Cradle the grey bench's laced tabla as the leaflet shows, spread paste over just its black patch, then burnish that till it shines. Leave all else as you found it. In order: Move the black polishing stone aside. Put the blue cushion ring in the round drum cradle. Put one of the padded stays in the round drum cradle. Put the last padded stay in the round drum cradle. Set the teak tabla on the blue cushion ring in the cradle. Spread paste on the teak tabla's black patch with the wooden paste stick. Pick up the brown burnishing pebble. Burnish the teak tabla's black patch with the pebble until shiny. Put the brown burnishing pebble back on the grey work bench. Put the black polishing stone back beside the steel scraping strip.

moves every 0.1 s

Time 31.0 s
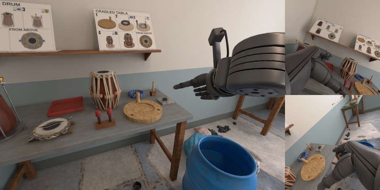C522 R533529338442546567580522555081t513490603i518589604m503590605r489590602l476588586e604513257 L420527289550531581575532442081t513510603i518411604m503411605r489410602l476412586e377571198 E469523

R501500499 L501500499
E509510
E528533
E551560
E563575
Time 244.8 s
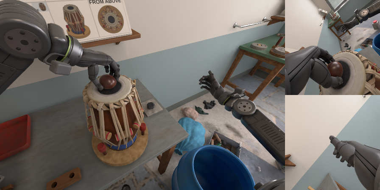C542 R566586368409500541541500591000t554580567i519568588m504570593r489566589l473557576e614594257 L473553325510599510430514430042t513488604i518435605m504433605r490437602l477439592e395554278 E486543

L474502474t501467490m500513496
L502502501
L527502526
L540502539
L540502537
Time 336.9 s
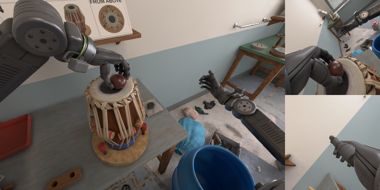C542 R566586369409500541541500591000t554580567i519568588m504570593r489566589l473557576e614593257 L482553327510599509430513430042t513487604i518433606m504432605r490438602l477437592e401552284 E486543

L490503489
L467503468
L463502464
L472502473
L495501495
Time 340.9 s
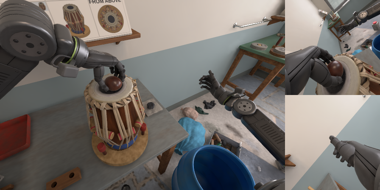C542 R566586368409500541541500591000t554580567i519568588m504570593r489566589l473557576e614593257 L476553322511599510430515430042t512486604i518432606m503431605r490437602l477437592e395554279 E486543

L490501490
L517501516
L536502534
L543504541
L527504525
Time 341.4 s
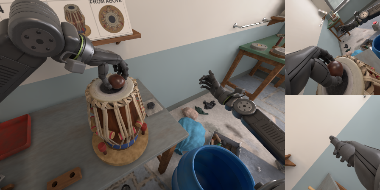C542 R566586369409500541541500591000t554580567i519568588m504570593r489566589l473557576e614593257 L481553327510599509430514430042t512487604i518433606m503432605r490438602l477437592e401553284 E486543

L497504496
L469503469
L452503454
L461502463t502469490i498520496m501513498
L488501488
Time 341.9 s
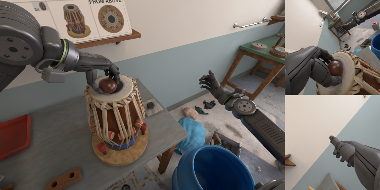C542 R566586368409500541541500591000t554580567i519568588m504570593r489566589l473557576e614593257 L472553319511599511430515430042t512486604i518433606m503431605r490437602l477437592e393554276 E486543

L518502516
L537503536
L538504536t502467490i499517497m501510498
L525504523
L502504501
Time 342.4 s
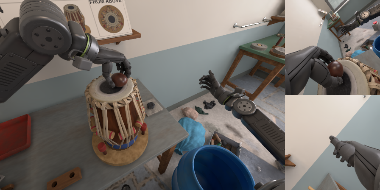C542 R566586369409500541541500591000t554580567i519568588m504570593r489566589l473557576e614593257 L482553328510599509430514430042t513488604i517434605m503433606r490439602l477437592e402552285 E486543

L477503478
L464502464
L460502461i499519496m501512497
L478502478
L507502507
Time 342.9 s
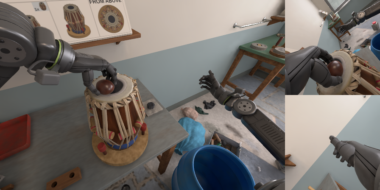C542 R566586368409500541541500591000t554580567i519568588m504570593r489566589l473557576e614593257 L472553318511599511430515430042t513487604i517432606m503432605r490438602l477437592e392554275 E486543

L533502531
L547503545
L535504533
L507504505
L478503477
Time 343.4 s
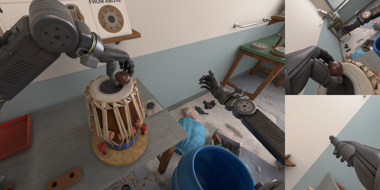C542 R566586368409500541541500591000t554580567i519568588m504570593r489566589l473557576e614593257 L483553330510599509430513430042t513487604i516433605m503432605r490438602l477437592e403552285 E486543

L459502460
L460502461t499468490i500519496
L476502477
L499502499
L519502518
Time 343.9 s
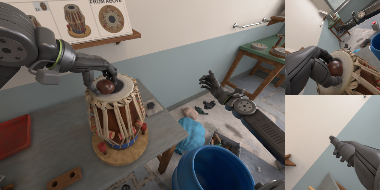C542 R566586369409500541541500591000t554580567i519568588m504570593r489566589l473557576e614593258 L473553319511599510430515430042t513487604i517433605m503432605r490438602l477437592e393554277 E486543

L524503523
L518503517
hold
hold
L501503500
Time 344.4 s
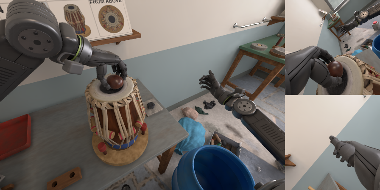C542 R566586369409500541541500591000t554580567i519568588m504570593r489566589l473557576e614593257 L479553325510599510430514430042t512488604i517434605m503432605r490438602l477437592e399553282 E486543

hold
Rt502498501i500501502
Rt510481512i500505510m500503503r500501502l500500501
Rt505455528i499513516m500508507r500506507l501504506
Rt482431536i499522512m499513510r501515512l502515511 Lt502467490i499517497m501510498
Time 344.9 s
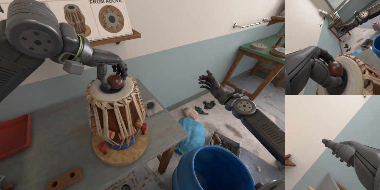C542 R566586369409500541541500591009t563555585i519578601m504576598r489570593l473560580e614593258 L479553325510599510430514430042t512488604i517434605m503432605r490438602l477437592e399553282 E486543

Rt452425526i499513507m499513508r501518511l502528508
Rt454448512i499504502r501515506l502528501
Rt472471500i499500501m500506502l502516498
Rt490489497m500504501r500504500l502503499
Rt495495499r500503500l501499501
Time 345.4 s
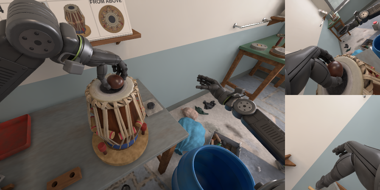C542 R566586369409500541541500591081t516491604i517587605m503589605r490588602l476588586e614593258 L479553325510599510430514430042t512488604i517434605m503432605r490438602l477437592e399553282 E486543

hold
hold
R493502496500497498500
R484504493500494495500
R472507488500490492500
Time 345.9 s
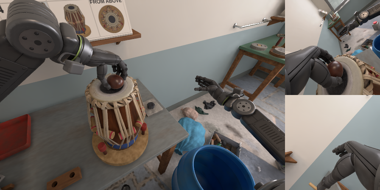C542 R563587367407503537537498593081t513489603i517587605m503590605r490590602l476588586e614593258 L479553325510599510430514430042t512488604i517434605m503432605r490438602l477437592e399553282 E486543

R462510485500486489500
R455512482500483486500 Lt503467490r501505498
R451513480499482485500
R450513479499481485500e507480519
R449514479499481485500e507477523
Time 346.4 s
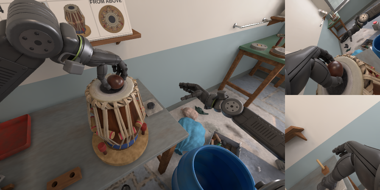C542 R543593359403522513512494599081t513489603i517587605m503590605r490590602l476588586e616589262 L479553325510599510430514430042t513488604i517434605m503432605r490438601l477437592e399553282 E486543

R449513479500481485500e504478528
R450514479500481485500
R450514479500481485500
R450514479499481485500
R449513479499481484500
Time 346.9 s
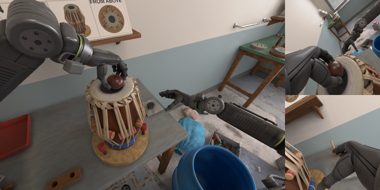C542 R522600349411543486483495598081t513489603i517587605m503590605r490590602l476588586e615583275 L479553325510599510430514430042t513488604i517434605m503432605r490438601l477437592e399553282 E486543

R450513480500482484500
R456511483500484486500
R463510486500486489500 Lr501504499
R467510487500491493500
R468511486
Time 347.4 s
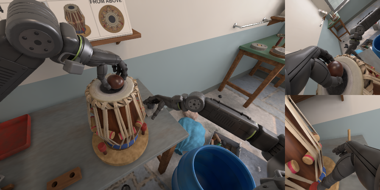C542 R504606341424557469462500593081t513489603i517587605m503590605r490590602l476588586e606590286 L479553325510599510430514430042t513488604i517434605m503432605r490438601l477437592e399553282 E486543

R470511487
R473510488
R479507491
R484504493
R488502494
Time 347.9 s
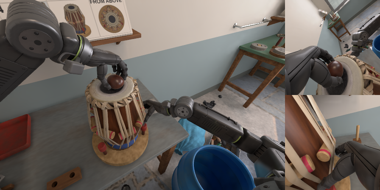C542 R495609337424557469462500592081t512488603i517587605m503590605r490590602l476588586e599596288 L479553325510599510430514430042t513488604i517434605m503432605r490438601l477437592e399553282 E486543

R489501495
Rt501502501i501502499
hold
Rt503504501i503502499
Rt504504502i503503499
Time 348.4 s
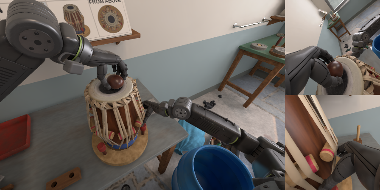C542 R493609336424557470463499593081t510487602i515587605m503590605r490590602l476588586e597598288 L479553325510599510430514430042t513488604i517434605m503432605r490438601l477437592e398553282 E486543

Rt505505502i504503499
hold
Rt506506502i504503499 L496503497
Ri505504499 L482502483
R494500497t506507503i505504499 L469502470
Rt506507503 L472503473
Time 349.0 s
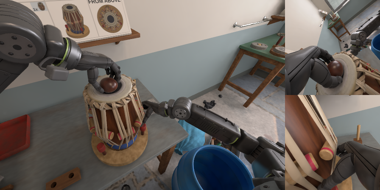C542 R492609336424557469463500593081t512488602i518589604m503590605r490590602l476588586e596598287 L474553321510599510430514430042t513487604i517433605m503432605r490438601l477437592e394554278 E486543

R494499497 L489503490500500501500
Rt507507502i504501500 L514502515
Ri504499500 L533502532
Rt508507503i504498501 L537503536
Rt508507503i503497501 L528503526m501511498r501503500
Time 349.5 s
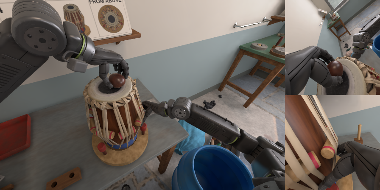C542 R493609336424557469462500593081t511489602i519592603m503590605r490590602l476588586e597598288 L480553326509599509430513430042t514487604i517433605m503432605r490438601l477437592e400553282 E486543

Ri502497501 L501503500
Ri502496501 L474502475
Rt508507502i501495502 L456502457
Ri501494502 L453503455
Ri500494503 L478502479
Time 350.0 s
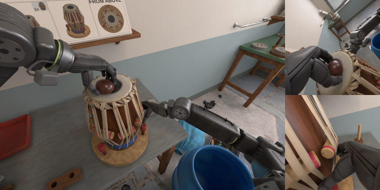C542 R492609336424557469462500592081t512489603i519593603m503590605r490590602l476588586e597598288 L472553318510599511430515430042t514486604i517432605m503431605r490437602l477437592e392554275 E486543

Ri501493503 L510502509
Rt509507502i501492503 L535502534
Ri501491503 L544503542
Ri501491503
Ri501491503 L509503507
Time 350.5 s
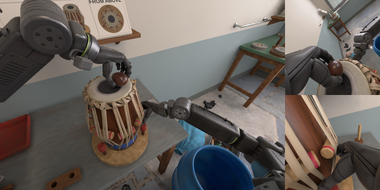C542 R492609336424557469462500592081t512489603i519592603m503590605r490590602l476588586e597598288 L482553328509599509430513430042t514486604i517432605m503431605r490437602l477437592e401552284 E486543

Ri500490503 L482502482
L465502466
Rt508508502i500490503 L460502461t500469491i499520497m500513498r501505499
Ri500490503 L468502469
Ri501489503 L495502495
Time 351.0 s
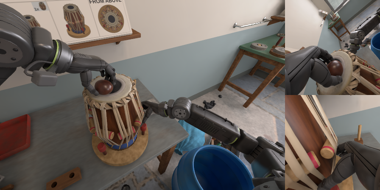C542 R492609336424557469462499593081t513489603i517591603m503590605r490590602l476588586e597598288 L471553317510599511430515430042t514486604i517432606m503431605r490437602l477437592e392554275 E486543

Rt509509503 L522502522
L542503540
Rt509510503i501488504 L545503543
L521503519t500467490i500517497m501510498r500504499
Ri501488503 L491502490
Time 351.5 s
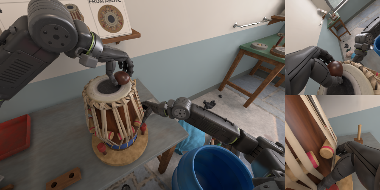C542 R492609336424557469462500592081t514489603i518587605m503590605r490590602l476588586e596598287 L483553329509599509430513430042t513487604i518433606m503432606r490438602l477437592e403552285 E486543

L465502466
L455502457i499519496m501512497
Rt507510503i500495501 L466503467
L486502486
Ri501494502 L513502512
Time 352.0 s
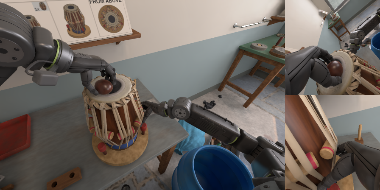C542 R492609336424557469462500592081t513489603i517584605m503590605r490590602l476588586e597598288 L472553319510599511430515430042t512487604i518433605m503432605r490437601l477437592e392554275 E486543

L531502530
Rt508510503 L539503538
Rt508511503 L534503532
L507502506
Rt507511503i500493501 L478502478
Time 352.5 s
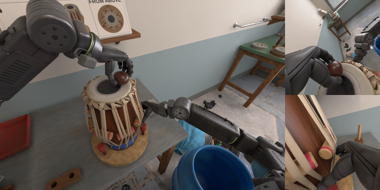C542 R492609336424557469462500592081t514489603i518585606m503590605r490590602l476588586e597598288 L483553330509599509430513430042t512487604i518433605m503432605r490437601l477437592e403552285 E486543

Ri500494501 L457502458
Rt506511503 L452502454
Rt506511503 L474502475t503468490m501512498r501504499
Ri500495501 L502502502
Ri500494501 L528502527
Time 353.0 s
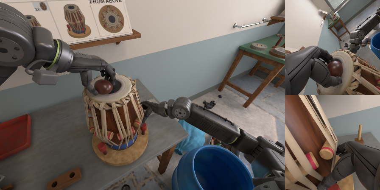C542 R493609336424557469462500592081t513490603i517583605m503590605r490590602l476588586e597598288 L472553320510599510430514430042t512487604i518433605m503432605r490437601l477437592e392554275 E486543

L540503538
Ri500493502 L534503532
Ri500493502
L492502492
Rt506511503i501494501 L470502471
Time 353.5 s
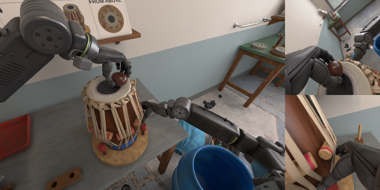C542 R492609336424557469462500592081t514489603i517583606m503590605r490590602l476588586e597598288 L480553327509599510430514430042t513487604i518433605m503431605r490437601l477437592e401552283 E486543

L456502457
L457503457
Rt505511503 L484502484
Ri500494501 L513502513
L523502522
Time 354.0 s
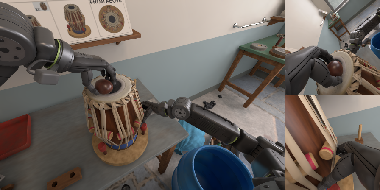C542 R493609336424557469462500592081t512490603i517582606m503590605r490590602l476588586e597598288 L473553320510599510430514430042t513487604i518433605m503432605r490437601l477437592e392554276 E486543

hold
Ri501493502
hold
Ri500494501
Ri500494501 L502502502
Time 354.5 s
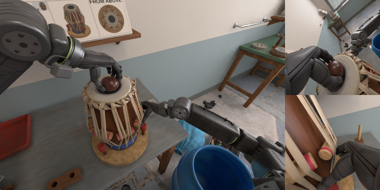C542 R492609336424557469462500592081t513490603i517582606m503590605r490590602l476588586e597598288 L475553322509599510430514430042t513487604i518433605m503432605r490437601l477437592e396553279 E486543

Ri500495501 L515502517500500499500
L526503530
Rt506510503i501495501 L517503520
Ri501495501 L496502497
L471502472
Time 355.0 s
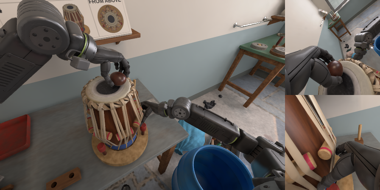C542 R492609336424557468462500592081t514490603i518582606m503590605r490590602l476588586e596598288 L479553327510599510430514430042t513487604i518433605m503431605r490437601l477437592e400553283 E486543

L459502460
L463502464
hold
Rt505509502 L504503504
L527503526
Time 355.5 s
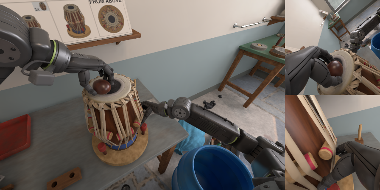C542 R492609336424557469462500592081t513490603i517582606m503590605r490590602l476588586e597598288 L471553320511599511430515430042t513487604i518433605m503432605r490437601l477437592e391555275 E486543

L542502541
L544503542
Rt506508502 L517503516
L485502484
L459502460
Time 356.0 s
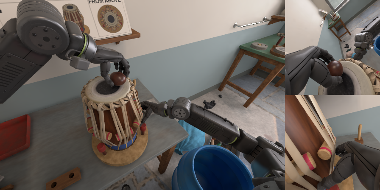C542 R492609336424557469462500592081t514490603i518581606m503590605r490590602l476588586e596598288 L478553327510599510430514430042t513486604i518433605m503431605r490437601l477437592e400553283 E486543

L452502454
Rt504507502 L468503469
L491502491
L517502516
Ri500497501 L533503532
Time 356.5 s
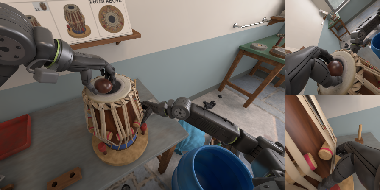C542 R492609336424557469462500592081t512490603i517582606m503590605r490590602l476588586e597598288 L472553321511599510430515430042t513487604i518433605m503432605r490437601l477437592e392555276 E486543

L539503538
L532503530
Ri500497500 L506503504500500500500
Rt505507502 L478503477
Ri500498500 L457502458
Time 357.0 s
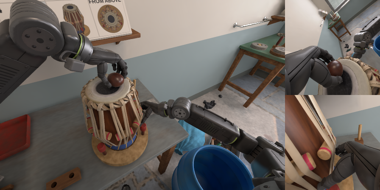C542 R492609336424557469462500592081t513490603i517581606m503590605r490590602l476588586e596598288 L477553325510599510430514430042t513486604i518433605m503431605r490437601l477437592e399554282 E486543

L453502454
L475502475
L503502503
L528503528t502468490m501513497r500503500
L540503539
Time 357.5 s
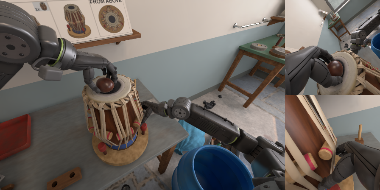C542 R492609336424557469462500592081t512491603i517582606m503590605r490590602l476588586e597598288 L474553323511599510430514430042t513487604i518433605m503432605r490437601l477437592e393555277 E486543

Ri501497501 L535503534
L521503519
L494502493
Rt505506501 L471502471
Rt505505501 L455502456
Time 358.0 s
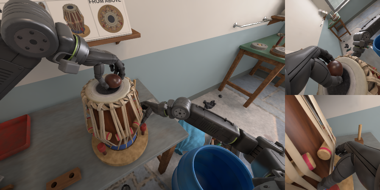C542 R492609336424557469462500592081t514490603i518581606m503590605r490590602l476588586e597598288 L475553324510599510430515430042t513486604i518433605m503431605r489437602l477437592e397554280 E486543

L454503455
Rt504504500 L481502481
Rt504503500i500498500 L514502513
L539503537
L546503544
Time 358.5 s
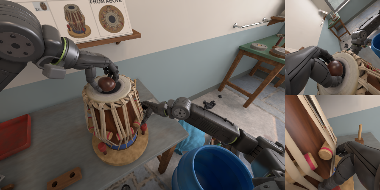C542 R492609336424557469462500592081t512491603i517582606m503590605r490590602l476588586e597598288 L475553324511599510430514430042t513487604i518433605m504432605r489437602l477437592e394555278 E486543

L532503530
Rt506503501 L511503509
L484502484
Rt505503501i500497501 L466502467
Rt504504501 L458502459
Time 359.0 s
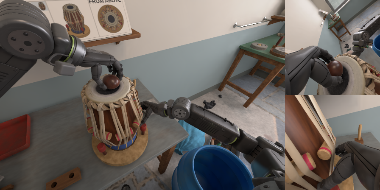C542 R492609336424557469462500592081t514490603i518581606m503590605r490590602l476588586e597598288 L474553323511599510430515430042t513486604i518433605m504431605r489437602l477437592e396554279 E486543

Rt503504501 L463503464
L490502490
Ri500496501 L519502519
Ri500496501 L540503539
Rt504503500i500497500 L546503544
